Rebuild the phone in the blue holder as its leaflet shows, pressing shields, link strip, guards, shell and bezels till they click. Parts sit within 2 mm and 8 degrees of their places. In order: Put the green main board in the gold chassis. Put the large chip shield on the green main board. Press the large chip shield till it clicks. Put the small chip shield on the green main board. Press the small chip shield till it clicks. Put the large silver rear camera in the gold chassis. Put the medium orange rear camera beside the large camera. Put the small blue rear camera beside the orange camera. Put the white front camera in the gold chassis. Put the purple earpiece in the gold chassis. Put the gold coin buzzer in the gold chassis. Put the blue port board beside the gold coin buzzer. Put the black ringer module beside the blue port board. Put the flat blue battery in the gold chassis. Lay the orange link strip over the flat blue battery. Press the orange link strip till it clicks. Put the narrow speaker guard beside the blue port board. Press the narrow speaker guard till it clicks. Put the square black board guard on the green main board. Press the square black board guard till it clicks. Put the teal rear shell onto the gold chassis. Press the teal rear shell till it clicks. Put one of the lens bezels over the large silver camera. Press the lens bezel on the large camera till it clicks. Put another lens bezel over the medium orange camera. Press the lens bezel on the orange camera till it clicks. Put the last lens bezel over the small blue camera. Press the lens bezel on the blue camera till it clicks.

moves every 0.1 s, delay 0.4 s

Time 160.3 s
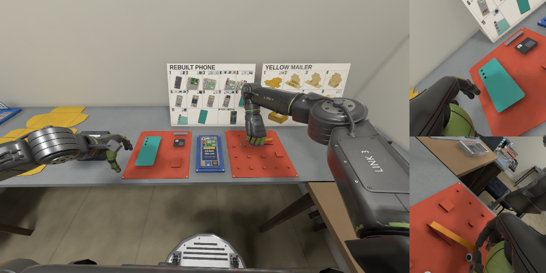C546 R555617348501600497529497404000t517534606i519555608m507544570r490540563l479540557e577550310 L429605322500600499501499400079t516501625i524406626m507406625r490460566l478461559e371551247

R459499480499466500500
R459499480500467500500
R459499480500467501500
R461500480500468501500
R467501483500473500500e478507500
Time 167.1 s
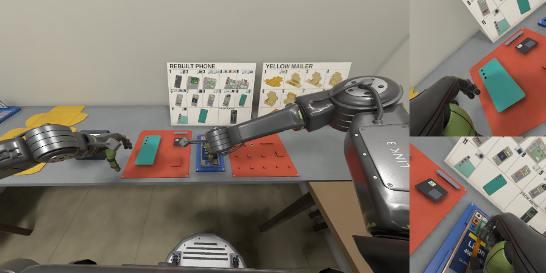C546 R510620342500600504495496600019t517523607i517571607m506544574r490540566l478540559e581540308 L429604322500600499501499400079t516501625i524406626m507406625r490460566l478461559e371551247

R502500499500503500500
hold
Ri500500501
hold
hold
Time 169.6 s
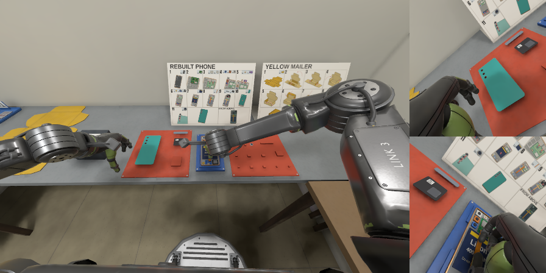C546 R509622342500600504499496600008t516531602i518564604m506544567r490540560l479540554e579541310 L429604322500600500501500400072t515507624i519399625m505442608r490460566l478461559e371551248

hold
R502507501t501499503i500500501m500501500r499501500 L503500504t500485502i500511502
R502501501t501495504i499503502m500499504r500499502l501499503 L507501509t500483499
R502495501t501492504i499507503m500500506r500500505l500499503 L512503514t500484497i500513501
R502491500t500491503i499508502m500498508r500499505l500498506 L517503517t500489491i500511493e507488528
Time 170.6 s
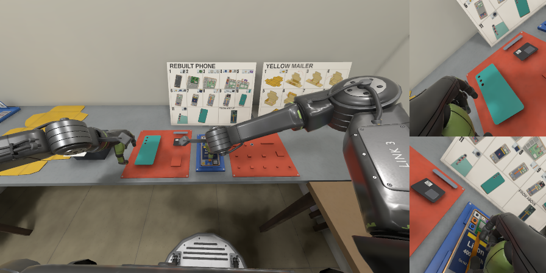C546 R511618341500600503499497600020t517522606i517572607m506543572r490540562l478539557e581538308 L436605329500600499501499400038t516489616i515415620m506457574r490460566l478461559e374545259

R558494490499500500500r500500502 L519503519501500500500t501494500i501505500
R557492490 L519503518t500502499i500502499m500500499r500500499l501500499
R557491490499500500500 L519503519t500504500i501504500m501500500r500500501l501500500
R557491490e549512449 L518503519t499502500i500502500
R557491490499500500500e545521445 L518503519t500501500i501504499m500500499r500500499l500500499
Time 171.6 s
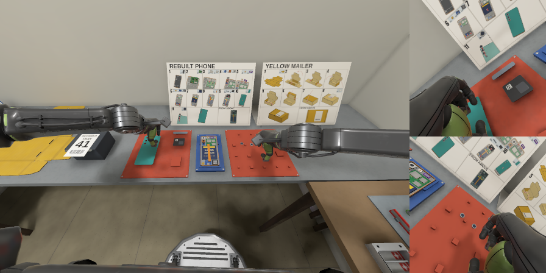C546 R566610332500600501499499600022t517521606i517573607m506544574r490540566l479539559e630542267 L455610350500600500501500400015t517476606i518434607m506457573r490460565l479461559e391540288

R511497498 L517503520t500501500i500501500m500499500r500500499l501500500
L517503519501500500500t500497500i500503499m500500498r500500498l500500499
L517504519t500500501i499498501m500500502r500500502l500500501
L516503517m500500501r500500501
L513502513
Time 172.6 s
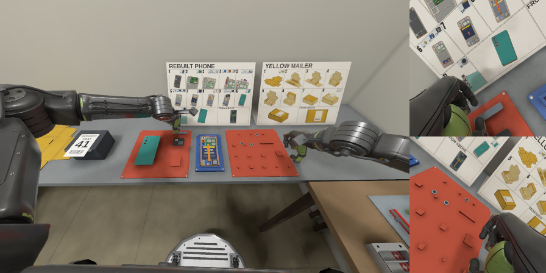C546 R584607329500600499499501600022t517521606i517573607m506544574r490540566l479539559e636548248 L473614370499600501501501400010t517471607i517435608m506457574r490460566l478461559e411542304

hold
R499499499
R498499499 L498500499
hold
R498498499
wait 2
L499508498501500499500
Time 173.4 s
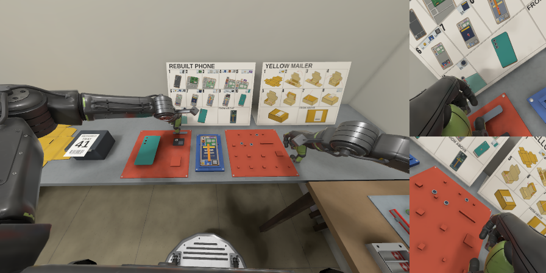C546 R584607329500600499499501600022t517521606i517573607m506544574r490540566l479539559e636548248 L473614370499600501501501400010t517471607i518435608m506457574r490460566l478461559e411542304

L499516498e502506502
L499517499
L499511500
L499508499
L499505499
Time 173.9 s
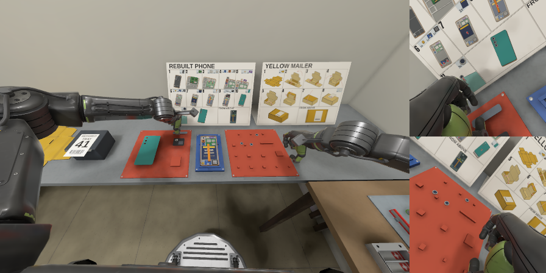C546 R584607329500600499499501600022t517521606i517573607m506544574r490540566l479539559e636548249 L473618369500600502501502400010t517471607i518435608m506457574r490460566l478461559e411544305

L499502499
hold
hold
Lt500495500i500505500
L500499500500499500500
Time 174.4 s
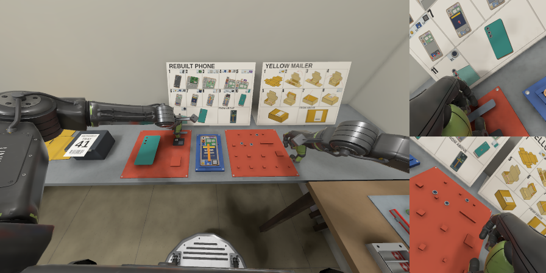C546 R584607329500600499499501600022t517521606i517573607m506544574r490540566l479539559e636548248 L473623370500600502501502400010t517471607i518435608m506457574r490460566l478461559e412546305

Li500505500
Li501505500
Lt500499500i501505500
Lt500498500i501505500
Lt500501499i500501499
Lm500500498r500500499l501500499
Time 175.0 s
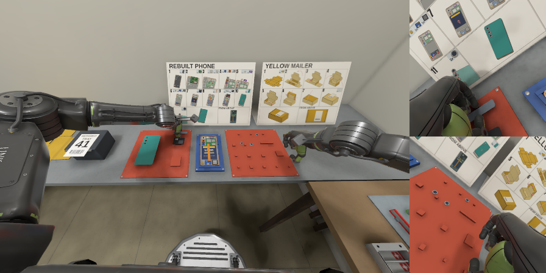C546 R584607329500600499499501600022t517521606i517573607m506544574r490540566l479539559e636548248 L473623370500600502502502400003t517467607i518440608m506457574r490460566l478461559e412546306

Lr500499498
L499499499t500499500i500502500m500500498l500500498
Li500502500
Lm500500499r500500499
hold
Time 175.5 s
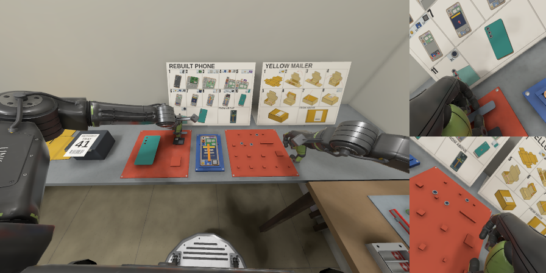C546 R584607329500600499499501600022t517521606i517573607m506544574r490540566l479539559e636548249 L473623370500600502502502400002t517467606i519443608m507456573r490460565l479461559e412546306

hold
L499496499
L499493499
L499492499
L501492497
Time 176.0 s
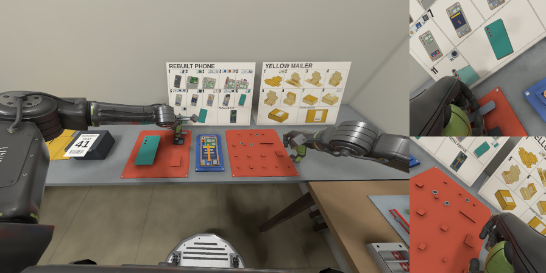C546 R584607329500600499499501600022t517521606i517573607m506544574r490540566l479539559e636548249 L473622370500600502502502400002t517467607i518443608m507456572r490459563l478461557e412546306

L509488488
L519484476
L529487462e509489503
L536493453e517491507
L539498449e524496510
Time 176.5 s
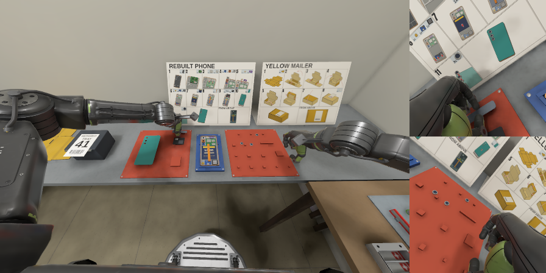C546 R584607329500600499499501600022t517521606i517573607m506544574r490540566l479539559e636548248 L473619369500600502502502400002t517467607i518443608m507456572r490460563l478461557e412544305

L540499449500499500500e530498512
L540500449e536500513
L539501451e541501512
L532507458
L523511469
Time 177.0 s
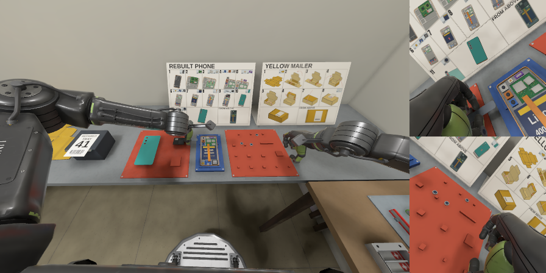C546 R584607329500600499499501600022t517521606i517573607m506544574r490540566l479539559e636548249 L493615344500600502502502400002t517467607i518443608m507456572r490460563l478461557e422540309

L512507483
L503502494
hold
hold
L499503500
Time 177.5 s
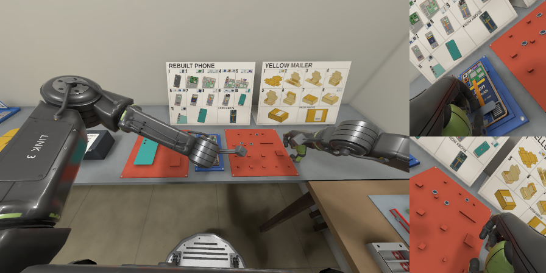C546 R584607329500600499499501600022t517521606i517573607m506544574r490540566l479539559e636548249 L508618326500600502503502400002t517467607i518443608m507456572r490460563l478461557e438543314

L499506500
L499504500
hold
hold
hold
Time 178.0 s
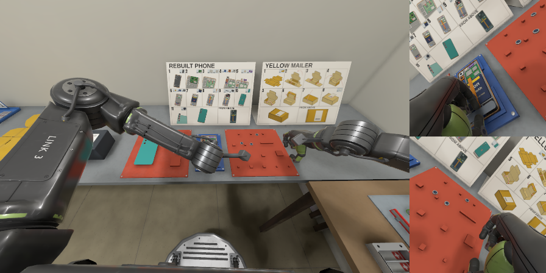C546 R584607329500600499499501600022t517521606i517573607m506544574r490540566l479539559e636548249 L508619325500600502503502400002t517467607i518443608m507456572r490460563l478461557e438544314

hold
Li500501500
Lt500501500i500499500
Lt500504501i500496500
Lt500505500
Lt500502500i499495500m500500501r500500501
hold
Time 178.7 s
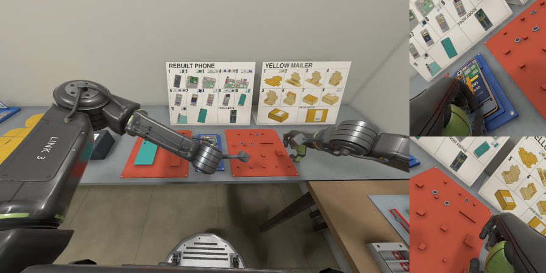C546 R584607329500600499499501600022t517521606i517573607m506544574r490540566l479539559e636548249 L508620325500600502503502400002t517467607i518443608m507456572r490460563l478461557e438544314

Ll500500501
Lt500499500m500500501r500500501
hold
hold
L499497499
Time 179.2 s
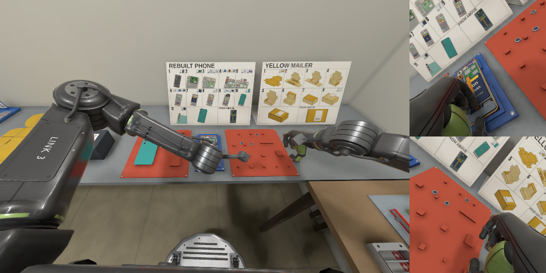C546 R584607329500600499499501600022t517521606i517573607m506544574r490540566l479539559e636548249 L508620325500600502503502400008t517470607i518437608m507457573r490460564l478461558e438544314

L499495499
L499492499
L500491499m500500501r500500501l501500501
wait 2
L499499500
Li500500499
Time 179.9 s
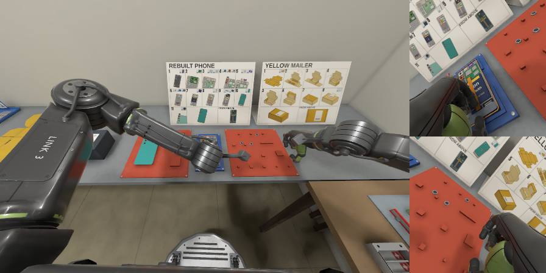C546 R584607329500600499499501600022t517521606i517573607m506544574r490540566l479539559e636548249 L508618325500600502503502400007t517470607i518437608m507457573r490460565l478461558e438543314

Lt500495499i501506499
L499500499
hold
L498501498t500498500i500505500
L498501498i500504500
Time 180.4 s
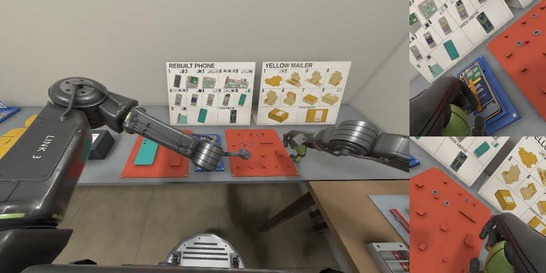C546 R584607329500600499499501600022t517521606i517573607m506544574r490540566l479539559e636548249 L508617326500600502503502400007t517469607i518437608m507457574r490460566l479461559e438543314

L499501499t500499500i500505500
L499501499t500498500i500504500
L499501499t500497500
L499501499501500500500t500496500i500502500
L499501500t500496500
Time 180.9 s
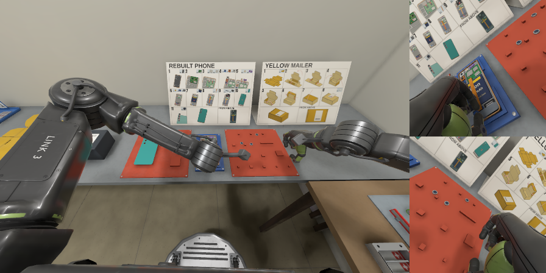C546 R584607329500600499499501600022t517521606i517573607m506544574r490540566l479539559e636548249 L508618325500600502503502400000t517464606i519446608m507457574r490460566l479461559e438543314

L499502499t500496500
L499505499t500499499i500502499
L499508499t501498498i501504498m500500498r500500498l500500499e503503501
L499509499m500500497r500500497l500500498e503503501
L499511499t501495498i501505498m500500497l500500497
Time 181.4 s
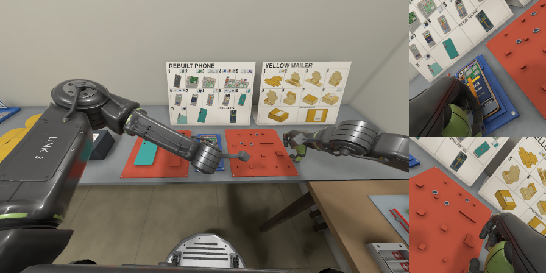C546 R584607329500600499499501600022t517521606i517573607m506544574r490540566l479539559e636548249 L508619325500600503503503400000t517460607i519448608m507457574r490460566l479461559e438544314

L499512498t501492497i501507497m500500497r500500497
L499513498m500500497r500500497l501499498
Lm500500497l501499498
Lm500500497r500500497l501499498
hold
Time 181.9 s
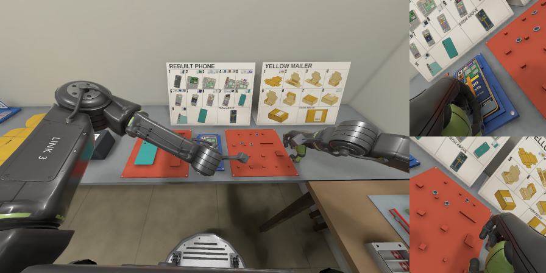C546 R584607329500600500499500600022t517521606i517573607m506544574r490540566l479539559e636548249 L508621326500600504503504400000t517460605i520449606m507457571r490460563l479461557e439545315

Lm500500497r500499497l500500498
Rt500505500i500495500 L499511498r500500498
L499505498t501500501i500499500m499500500r499500500l500501500
L499499498t499512503i498484502m499499504r500501504l500501504
Ri500496500 L499493498t497521503i496475502m500500505
Rt500501500 L497488501t498525503i496472502r500500507
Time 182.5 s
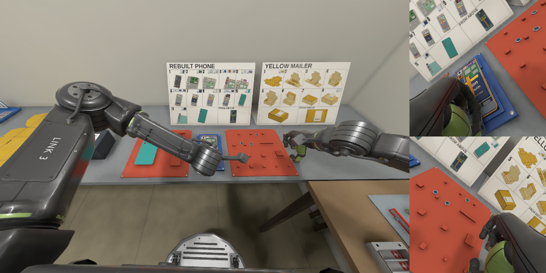C546 R584607329500600500499500600021t517522606i517572607m506544574r490540566l479539559e636548249 L508621326501600504503504400000t517460604i520449606m507456565r490459558l479460553e439545315

Rt500502500 L489485507t499517501i498484500m500500506r500499504l500500502
Rt501500500 L480485514t501507499i500495499r500499503l500500502e478486494
Rt500501499i500497499m500500499 L470490523r500500501
Rt500501500i500499500m500500501 L463495530499501500500i500501500m500500501l500500502
Rt500502499i500497499m500500499 L459498533
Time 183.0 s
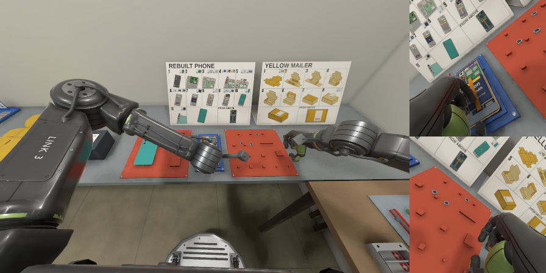C546 R584607329500600499499501600013t517527606i517566608m506544574r490540566l479539559e636548249 L506617327500600503503503400029t515483608i516422608m506457571r490460565l479461557e436542313

Rt500500501i500500501m500500501 L459499533e462498485
Rt500501500i500501500 L459499532e468499485
L461498531500501500500e472498485
L467498526
L475497519
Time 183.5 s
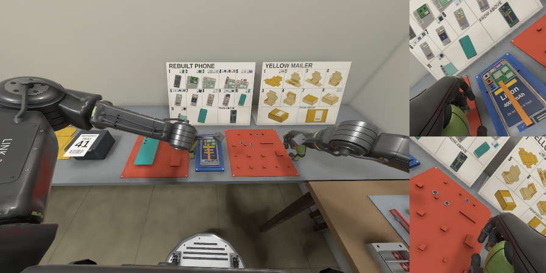C546 R584607329500600499499501600010t517529606i518564607m506543574r490540566l479539559e636548249 L488615342500600501502502400030t516484607i516422607m506456574r490460566l478461560e416540307

L486498510
hold
hold
hold
L499499499
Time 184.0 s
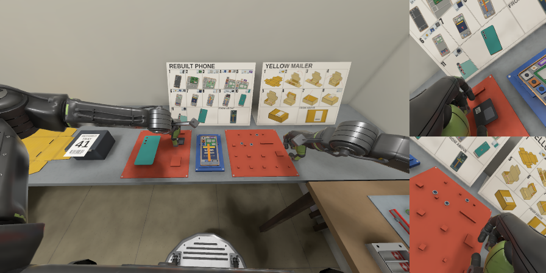C546 R584607329500600499499501600010t517530606i518565607m506543575r490540566l479539559e636548249 L473614355500600501501501400030t516484607i516422607m506456574r490460566l478461560e406540301

L499500499
L499508501500502500500
L500515503500504500500
L499516502
L499513500501502500500
L499509499
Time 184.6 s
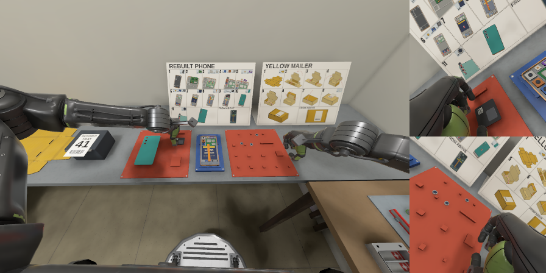C546 R584607329500600499499501600010t517530606i518565607m506543575r490540566l479539559e636548249 L473615355500600501501501400030t516484607i516422607m506456574r490460566l478461560e406541301

L499505499
hold
hold
hold
Lt500495499i500505500
